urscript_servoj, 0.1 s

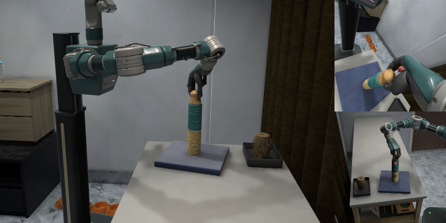R joints 99 30 -90 75 133 -91 -81, 530 -40 284, 0 0 -100, -61 79 0, 34, tips 15 22 124, 25 71 125, 6 71 125, -9 40 61, -21 39 55. Torso joints 658. Base. Camera 817 -1363 574, -29 92 -26, 95 30 1
servoj([1.7260, 0.5300, -1.5747, 1.3016, 2.3128, -1.5827, -1.4139])
rq_move(164)
set_thumb([0.015, 0.022, 0.124])
set_index([0.025, 0.071, 0.125])
set_middle([0.006, 0.071, 0.125])
set_ring([-0.009, 0.040, 0.061])
set_little([-0.021, 0.039, 0.055])
set_torso([0.658])
set_base([0.000, 0.000, 0.0000])

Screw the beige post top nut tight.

servoj([1.7901, 0.6812, -1.6399, 1.5311, 2.2357, -1.2369, -0.9423])
rq_move(203)
set_thumb([0.017, 0.050, 0.116])
set_index([0.023, 0.057, 0.122])
set_middle([0.006, 0.058, 0.121])
set_ring([-0.009, 0.040, 0.059])
set_little([-0.021, 0.040, 0.053])
set_torso([0.657])
set_base([0.000, 0.000, 0.0002])
